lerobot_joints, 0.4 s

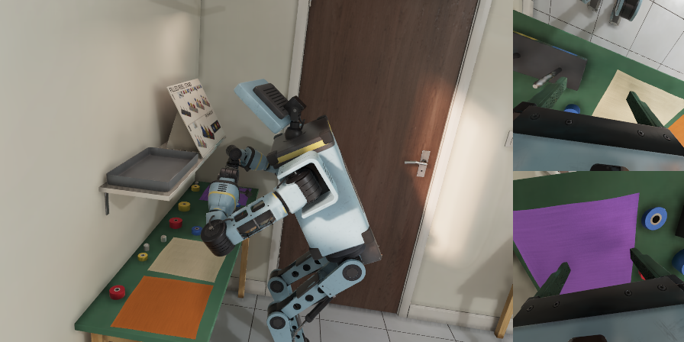R joints 47 52 -13 114 58 -110 21, 431 -390 51, 0 0 -100, -13 99 0, 110. L joints 83 22 -66 125 65 -115 98, 359 70 86, -1 0 -100, -14 99 0, 110. Torso joints 370. Base. Camera 114 1430 804, 10 -94 -33, -99 -13 9
{"right_j1.pos": 46.9, "right_j2.pos": 51.9, "right_j3.pos": -13.4, "right_j4.pos": 114.3, "right_j5.pos": 58.3, "right_j6.pos": -110.1, "right_j7.pos": 21.3, "right_grip.pos": 100, "left_j1.pos": 82.6, "left_j2.pos": 22.4, "left_j3.pos": -65.7, "left_j4.pos": 125.1, "left_j5.pos": 65.2, "left_j6.pos": -114.6, "left_j7.pos": 97.8, "left_grip.pos": 100, "t1.pos": 369.7, "forward.pos": 0.0, "left.pos": 0.0, "turn_left.pos": 0.0}

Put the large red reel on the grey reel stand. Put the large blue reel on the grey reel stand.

{"right_j1.pos": 46.8, "right_j2.pos": 51.8, "right_j3.pos": -13.5, "right_j4.pos": 114.1, "right_j5.pos": 58.1, "right_j6.pos": -110.0, "right_j7.pos": 21.2, "right_grip.pos": 100, "left_j1.pos": 82.6, "left_j2.pos": 22.5, "left_j3.pos": -65.9, "left_j4.pos": 125.1, "left_j5.pos": 64.7, "left_j6.pos": -114.5, "left_j7.pos": 97.7, "left_grip.pos": 100, "t1.pos": 369.7, "forward.pos": -29.0, "left.pos": 28.0, "turn_left.pos": 0.1}
